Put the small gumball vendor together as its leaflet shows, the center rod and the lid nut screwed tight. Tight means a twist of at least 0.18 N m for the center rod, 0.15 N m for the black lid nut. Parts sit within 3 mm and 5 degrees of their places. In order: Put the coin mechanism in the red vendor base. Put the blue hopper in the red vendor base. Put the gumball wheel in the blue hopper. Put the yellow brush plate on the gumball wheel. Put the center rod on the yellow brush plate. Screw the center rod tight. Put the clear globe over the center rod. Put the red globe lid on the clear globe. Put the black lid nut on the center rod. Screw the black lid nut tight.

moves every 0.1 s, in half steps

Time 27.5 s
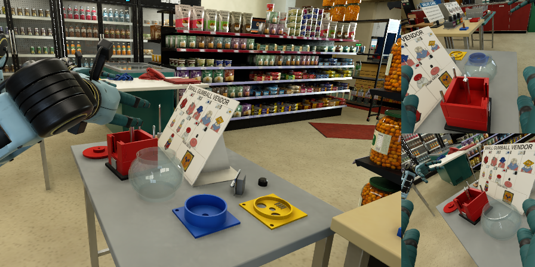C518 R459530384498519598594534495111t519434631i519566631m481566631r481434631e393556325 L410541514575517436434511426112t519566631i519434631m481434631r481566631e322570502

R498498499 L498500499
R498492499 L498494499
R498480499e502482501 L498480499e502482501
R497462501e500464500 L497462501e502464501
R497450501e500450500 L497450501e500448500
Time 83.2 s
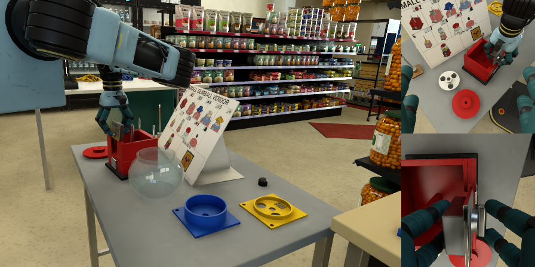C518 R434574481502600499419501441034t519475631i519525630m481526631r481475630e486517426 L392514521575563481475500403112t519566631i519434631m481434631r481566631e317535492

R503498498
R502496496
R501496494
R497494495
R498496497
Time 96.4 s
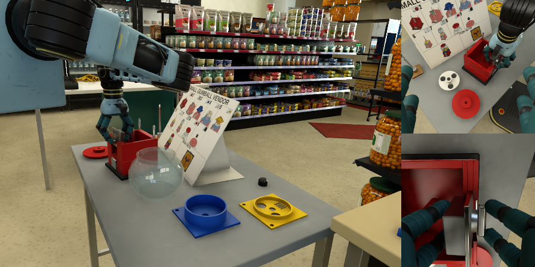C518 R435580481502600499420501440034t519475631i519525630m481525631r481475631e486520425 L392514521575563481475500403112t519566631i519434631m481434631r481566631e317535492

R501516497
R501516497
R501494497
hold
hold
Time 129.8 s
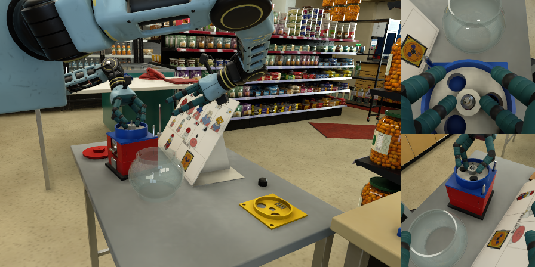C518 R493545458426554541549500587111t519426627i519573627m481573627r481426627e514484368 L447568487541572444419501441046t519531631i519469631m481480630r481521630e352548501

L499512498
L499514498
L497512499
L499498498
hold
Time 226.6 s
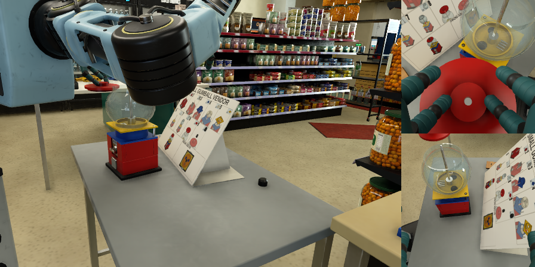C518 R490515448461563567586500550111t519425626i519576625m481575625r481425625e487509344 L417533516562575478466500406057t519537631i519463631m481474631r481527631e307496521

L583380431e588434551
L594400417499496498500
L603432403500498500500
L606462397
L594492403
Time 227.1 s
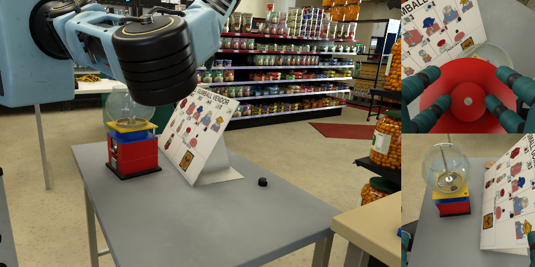C518 R490515448461563567586500550111t519425626i519576625m481575625r481425625e487509344 L436515500562576480469500405057t519537631i519463631m481474631r481527631e329482531

L577514419499502498500e607462514
L551528442e575476506
L531532464
L513526482499500498500
L503514492
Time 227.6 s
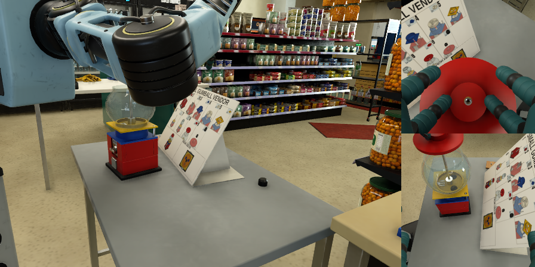C518 R490515448461563567586500550111t519425626i519576625m481575625r481425625e487509344 L448519488562576479468500405057t519537631i519463631m481474631r481527631e345477533

hold
hold
hold
L496500500
L496504502
L495506503499500498500
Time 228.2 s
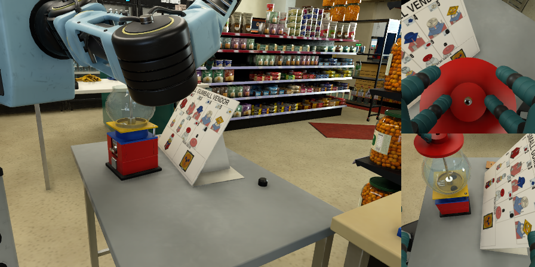C518 R490515448461563567586500550111t519425626i519576625m481575625r481425625e487509344 L448520488562575479468500405057t519537631i519463631m481474631r481527631e345477533

L496510500
L496512500
L495514498
L496514500
L497514499
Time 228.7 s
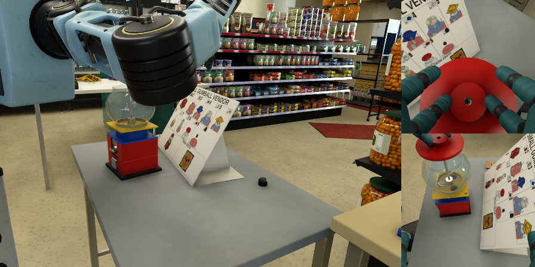C518 R490515448461563567586500550111t519425626i519576625m481575625r481425625e487509344 L448523488563575479468500405057t519537631i519463631m481474631r481527631e345479534

L497514499
L497514499
L497512499
L497512499
L497514499
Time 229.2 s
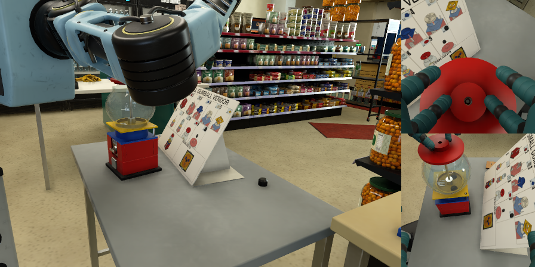C518 R490515448461563567586500550111t519425626i519576625m481575625r481425625e487509344 L448526488563575479468500405057t519537631i519463631m481474631r481527631e345480534

L496514500
L496514500
L496514500
L497514499
L497514499
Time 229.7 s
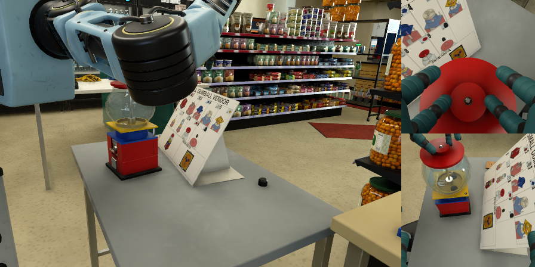C518 R490515448461563567586500550111t519425626i519576625m481575625r481425625e487509344 L448529488563575479468500405057t519537631i519463631m481474631r481527631e345481534

L497512499
L497514499
L497514499
hold
L497498499
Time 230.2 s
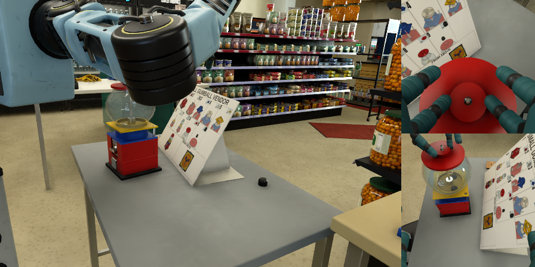C518 R490515447461563567586500550111t519425626i519576625m481575625r481425625e487509344 L448531488563575479468500405057t519537631i519463631m481474631r481526631e345482535

hold
hold
hold
hold
hold
R518514495494518497500t500507504i500493504m500494504r500506504 Lm500511497r500489497
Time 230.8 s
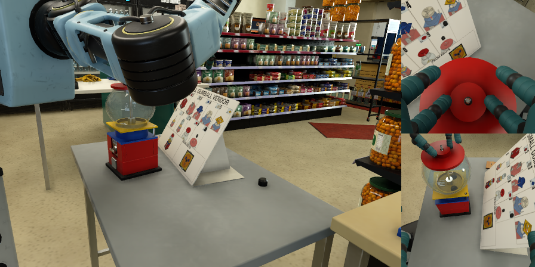C518 R490515448461563567586500550111t519425626i519576625m481575625r481425625e487509344 L448531488563575479468500405057t519537631i519463631m481474631r481527631e346482535

R542530489486540494500t500512506i500488506m500489506r500511506 Lm500503499r500497499
R576552480475562491500t500512504i500488505m500489505r500511505 L496498500t500501500i500499500m500499500r500501500
R602564475468576490500t500511502i500489503m500489503r500511503 L496496500t500504500i500496500m500497500r500503500
R619576473464584492500t500513500i500487501m500488501r500511501e494484494 L491484500t500506500i500494500m500494500r500506500
R627580476461588495500t500512500i500487500m500487500r500513500e514478504 L487472505t500502500i500498500m500487500r500513500
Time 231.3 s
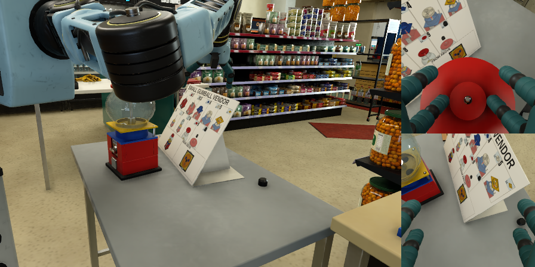C518 R509527444494577564600502507097t519445631i519558631m481559631r481441631e484507341 L447529488563575479468500405065t519541631i519460631m481469631r481531631e345482534

R629584479462590500500t500512500i500488500m500488500r500512500e532474522 L473462517501502497500m500489500r500510500
R629586486462592504500t500512500i500488500m500488500r500512500e552470538 L459458533500506496500m500493500
R627590496463594508500t500512500i500488500m500488500r500512500 L433460558499510494500m500498500
R621594506465596511500t500512500i500488500m500488500r500512500 L410464579496512493500
R615596516468596517500t500512500i500488500m500488500r500512500 L391466589495512491500
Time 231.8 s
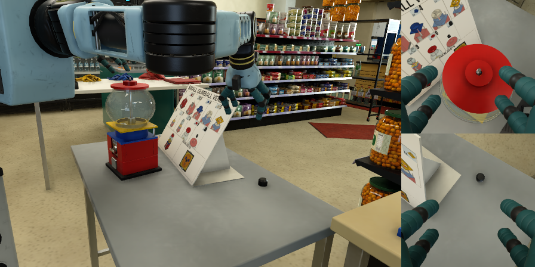C518 R536546442521591536584503446060t519463631i519540631m481541631r481459631e494501349 L436521498564573476464501407064t519540631i519460631m481460631r481539631e330484532

R606598525470596520500t500505500i500488500m500488500r500512500 L379470591494510489500
R597602537474596523500t500505500i500495500m500490500r500510500 L371472586494504489500
R586604547479598525500t500503500i500495500m500495500r500505500 L368476579495500491500
R575610560484598525500t500501500i500498500 L367478566496492493500
R560614570487598527500t500508499i500487498m500488498r500512498 L371482552497488495500e403546393
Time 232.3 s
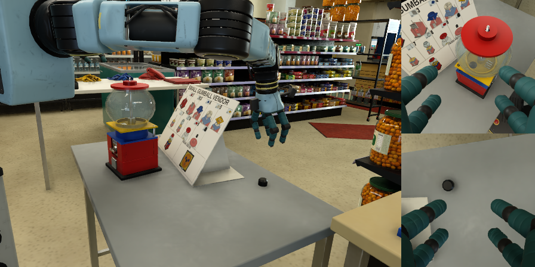C518 R555568450516599507531501405045t519470631i519531631m481531631r481469631e510498376 L411516514570567473464501407064t519540631i519460631m481460631r481540631e301495516

R542620575492592527500t500501500i500497500m500498500r500502500 L384486534498484496500e424546400
R525618573497586524500t500507499i500490498m500490498r500510498 L406490520498484496500e446542415
R510608558501572520500t500497501i500503501m500504501r500496501 L440494507
R503590539503556514500 L469498501
R500560521502534508500t500496500i500505501r500495501 L488500499498498501500
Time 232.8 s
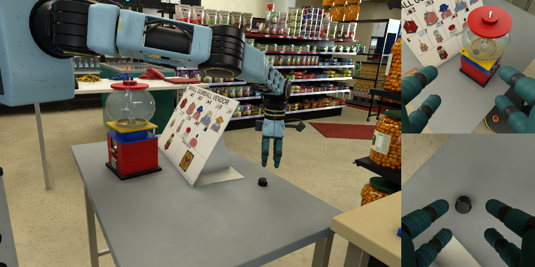C518 R559590461500600499479499402039t519471632i519527631m481527631r481472631e512507406 L396514518573565479472501404064t519540631i519460631m481460631r481540631e290503500

hold
R499510503502506499500m500501500
hold
hold
hold
hold
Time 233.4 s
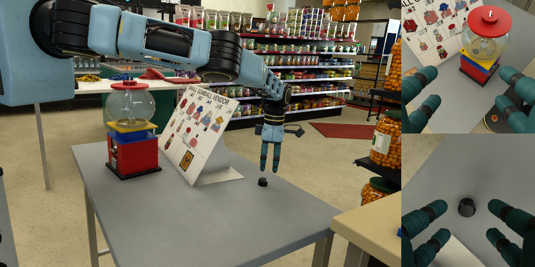C518 R559592462500600500474500403041t519471631i519529631m481529631r481471631e511510409 L396514518573565479472500404064t519540631i519460631m481460631r481540631e289503500

hold
R498498501
hold
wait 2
R500506496500512500500
R503516494500522500500
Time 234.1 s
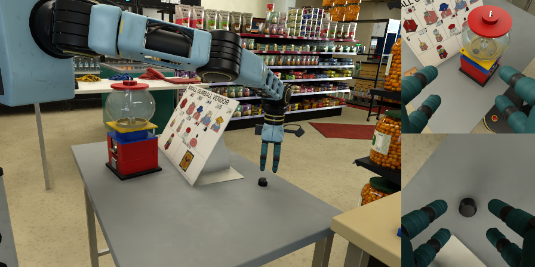C518 R559592463500600500473500404041t519471631i519529631m481529631r481471631e511510409 L396514518573565479472500404064t519540631i519460631m481460631r481540631e289503500

R505538493500522500500
R504556495500516500500
R501562497
R499554498
R499542498
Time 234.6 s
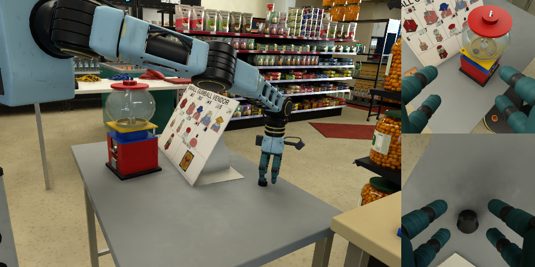C518 R560602462499600500463500407042t519471631i519529631m481529631r481471631e509516414 L396514518573565479472500404064t519540631i519460631m481460631r481540631e290503500

R499532498
R498520496
R498510496
hold
hold
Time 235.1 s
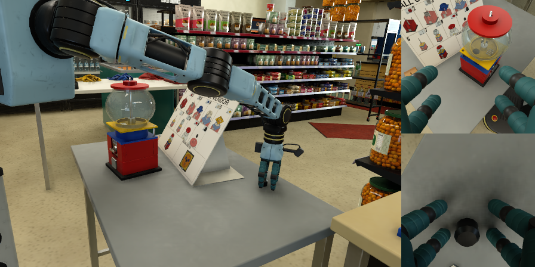C518 R560607462500600500463500407042t519471631i519529631m481529631r481471631e507519417 L396514518573565479472500404064t519540631i519460631m481460631r481540631e289503500

hold
Rm500492500r500508500
Rm500488499r500512499
Rm500483496r500517496
Rm500483495r500516495
Rm500484494r500516494
